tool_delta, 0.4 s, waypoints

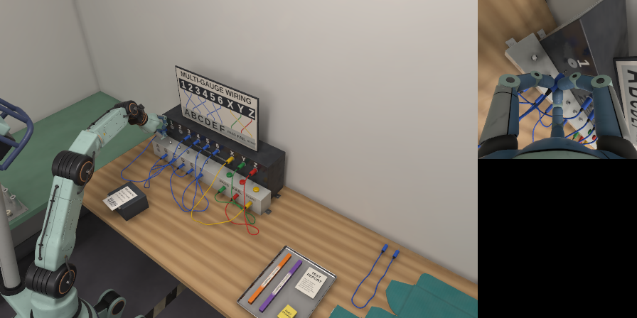R -362 1023 1408, 40 77 50, 92 -32 -24, 9, tips 0 -14 132, 8 5 130, -12 7 132. Base. Camera 1186, -2 65 76, 100 3 0

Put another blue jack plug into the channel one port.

R498499506499501500491t500507494i502500502m507490492 B500500500
